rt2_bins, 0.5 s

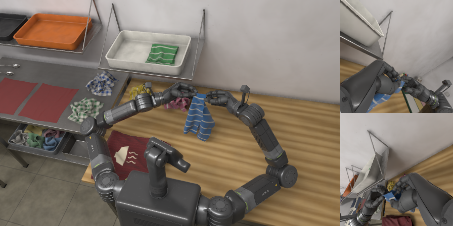R 513 -95 356, 0 99 -17, 94 -6 -34, 25, tips 15 27 124, 21 67 125, 4 67 125, -12 67 122, -27 69 109. L 517 -33 363, -10 -99 -3, -100 10 0, 0, tips 17 -44 122, 21 -57 126, 4 -55 124, -13 -51 122, -28 -53 109. Base. Camera -301 -256 1293, 58 25 -78, 27 -96 -10

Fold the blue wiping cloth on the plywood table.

0 128 141 128 128 128 128 194 128 128 128 128 127 128 127 127 128 128 128 128 128 127 128 128 128 128 128 128 128 255 128 128 128 128 128 128 128 128 128 128 128 128 128 128 128 128 128 128
